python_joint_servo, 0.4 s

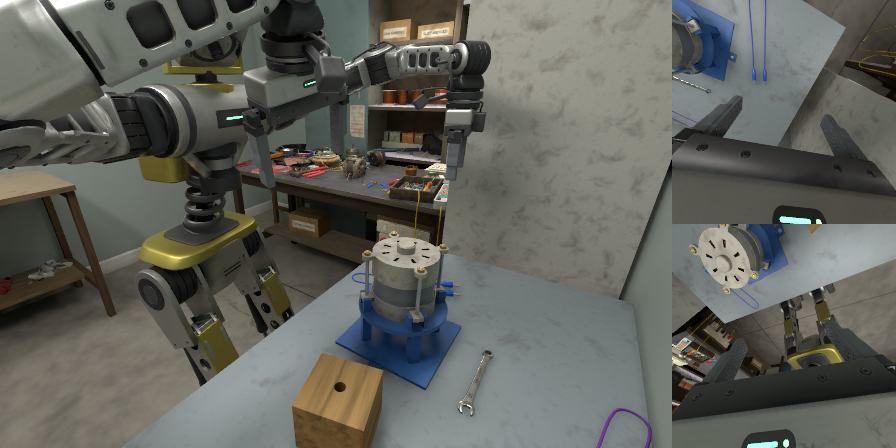R joints 101 51 -72 109 -58 101 89, 359 -159 334, -14 29 -95, -40 -89 -22, 110. L joints 115 33 -111 79 -69 87 -139, 518 194 259, 0 0 -100, 0 100 0, 110. Torso joints 418. Base. Camera 592 -541 426, -41 83 -39, 90 43 -2
right.servo_j([1.766, 0.898, -1.261, 1.900, -1.020, 1.754, 1.550])
right.gripper.move(0.110)
left.servo_j([2.001, 0.579, -1.941, 1.374, -1.198, 1.525, -2.423])
left.gripper.move(0.110)
torso.move(0.418)
base.move(0.000, 0.000, 0.000)

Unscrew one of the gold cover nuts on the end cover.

right.servo_j([1.925, 0.789, -1.419, 1.892, -1.082, 1.769, 1.863])
